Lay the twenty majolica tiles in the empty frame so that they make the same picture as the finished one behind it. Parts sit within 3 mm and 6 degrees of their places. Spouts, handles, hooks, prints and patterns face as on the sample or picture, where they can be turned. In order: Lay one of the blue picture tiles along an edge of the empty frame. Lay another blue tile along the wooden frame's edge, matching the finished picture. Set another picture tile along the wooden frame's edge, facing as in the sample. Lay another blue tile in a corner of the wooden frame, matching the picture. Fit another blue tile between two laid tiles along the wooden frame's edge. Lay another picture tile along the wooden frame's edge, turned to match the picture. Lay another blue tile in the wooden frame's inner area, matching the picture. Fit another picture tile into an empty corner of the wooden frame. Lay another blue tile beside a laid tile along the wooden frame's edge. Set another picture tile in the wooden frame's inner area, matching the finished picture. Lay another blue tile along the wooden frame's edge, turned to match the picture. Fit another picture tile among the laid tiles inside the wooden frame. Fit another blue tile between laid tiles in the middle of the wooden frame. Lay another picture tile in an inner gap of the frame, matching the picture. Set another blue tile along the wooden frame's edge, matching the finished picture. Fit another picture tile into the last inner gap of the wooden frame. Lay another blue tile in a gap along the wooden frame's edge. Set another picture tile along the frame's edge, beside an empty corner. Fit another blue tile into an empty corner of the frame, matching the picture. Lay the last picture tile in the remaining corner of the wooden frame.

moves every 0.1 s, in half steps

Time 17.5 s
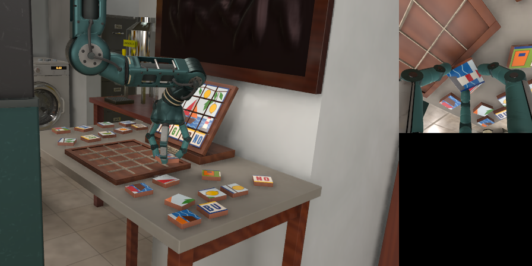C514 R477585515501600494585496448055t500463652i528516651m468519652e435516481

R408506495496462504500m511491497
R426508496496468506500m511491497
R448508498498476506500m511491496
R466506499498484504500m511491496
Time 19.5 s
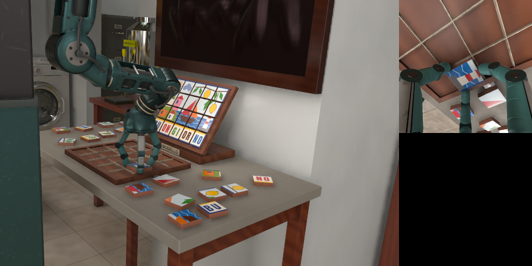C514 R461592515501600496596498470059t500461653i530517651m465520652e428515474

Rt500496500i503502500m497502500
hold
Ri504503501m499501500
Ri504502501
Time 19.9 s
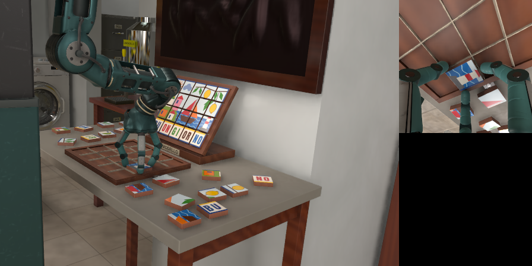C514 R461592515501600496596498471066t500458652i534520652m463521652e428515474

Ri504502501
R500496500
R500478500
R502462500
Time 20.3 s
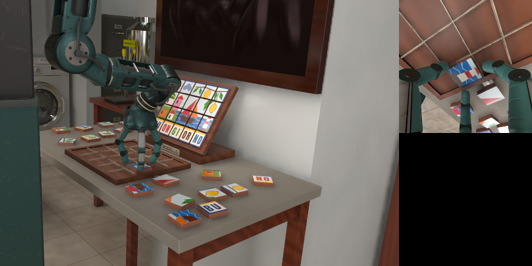C514 R461589515501600496596498471068t500458652i537521653m463521652e427515473

R514466495504502496500
R531478490507502490500t500497500i502501500m498501500
R551484486509502485500i503502500m497501500
R569486483511504481500
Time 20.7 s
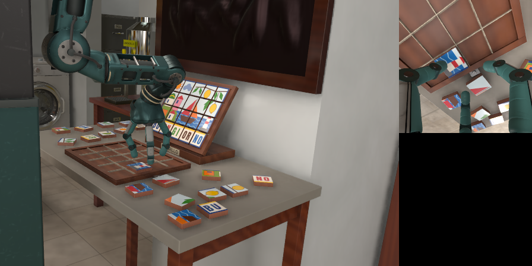C514 R470584513509600502595492469073t500455652i539522653m461522652e425515474

R586488478510504479500
R596490475506504478500
R600494475503504480500
R600496475501506484500
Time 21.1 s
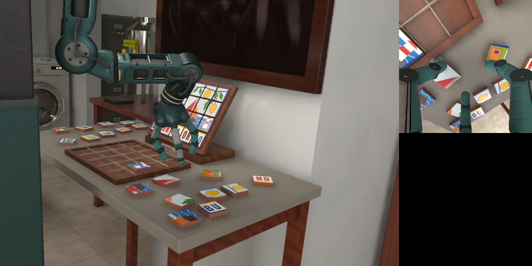C514 R492582508524597506591480465074t500455652i539523653m461523652e429516480

R600496473499506488500
R598500473498504494500
R598504471496504500500
R592506471496506504500
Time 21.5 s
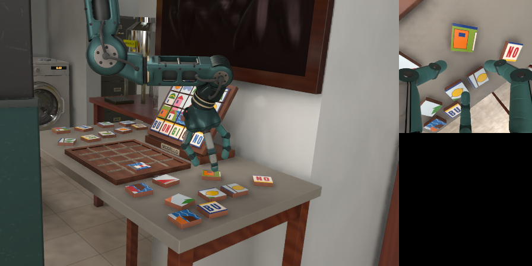C514 R514582501527596504589476462074t500455652i539523653m461523652e446516484

R575510470495506508500
R554516472497504512500
R536518477497502520500
R526520480496500526500
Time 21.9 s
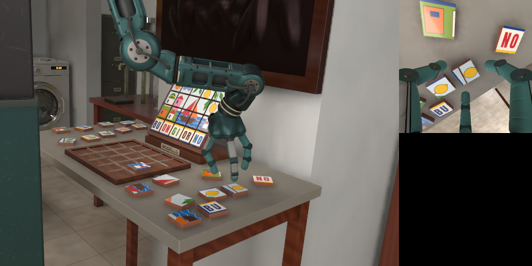C514 R524586495515599501591487460074t500455652i539523653m461523652e465512484

R519518481498500526500
R513516485498502520500
R507512488499502514500
R503508492499500510500
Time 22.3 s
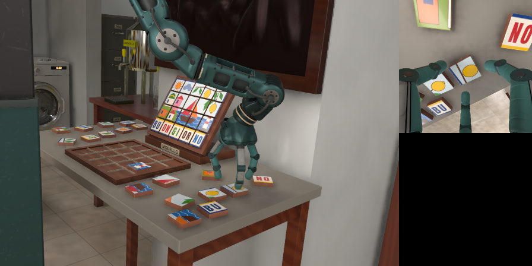C514 R527589492501600500591499459074t500455652i539523653m461523652e481506484

R502502496
hold
hold
R498520500i499500500
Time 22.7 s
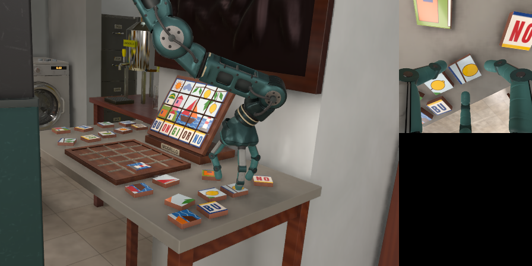C514 R527590492500600500591500460074t500455652i539523653m461523652e483504483

R498536500t500504499i495497499m505497499
R500528498t500502500i498499500m502499500
R500514500t500507500i494497500m506497500
Rt500510500i492495500m508495500
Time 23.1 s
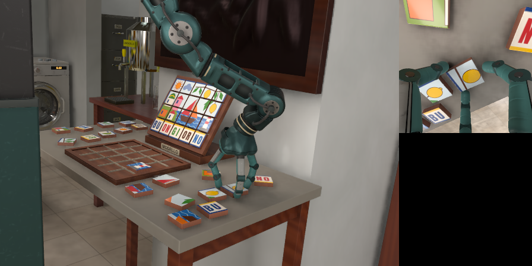C514 R527595492500600500591500460064t500460652i535520652m465520652e488501483

Rt500503499i495497499m505497499
Rt500506499i491495498m509495498
Rt500509497i489494496m513493496
Ri491495497
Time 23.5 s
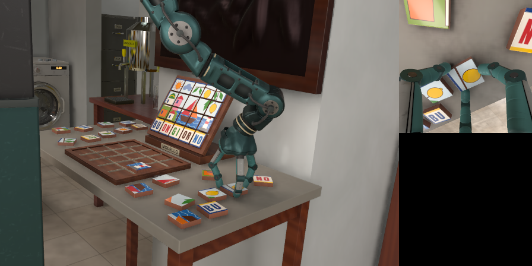C514 R527595492500600500591500460055t500463652i529517651m468518652e488501484

Rt500511497i491495497m513493496
R500498500t500510498
R500482500
R500466500
R500468506500496494500
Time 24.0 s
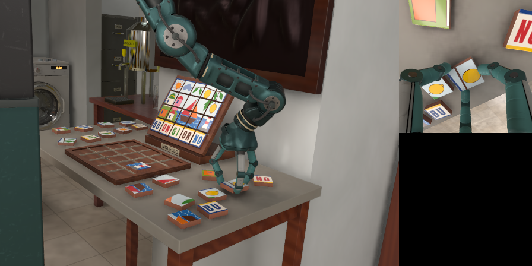C514 R527591492500600500591500460055t500463652i529516651m468518652e484504483

R499478512501492488500
R498480520499486482500
R498476526500480474500
R492474531500474468500
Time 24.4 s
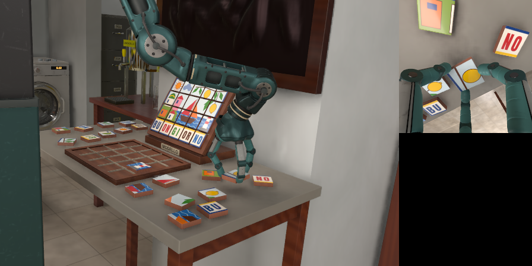C514 R527586496514599501594487469055t500463652i529516651m468518652e472510485

R487474533501468464500
R479478537498458470500
R473484538494450477500i492494498m512492497
R467490540491444483500i492494498m512492497
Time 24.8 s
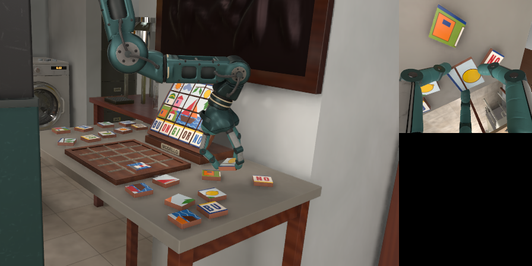C514 R523581504534594507594466499055t500463652i528516651m468518652e456515486

R461494541489440487500i492494498m512492497
R455496539487436491500i492494497m512491496
R451498534487436491500i492494497m512491496
R451500534486436493500i492494497m512491496
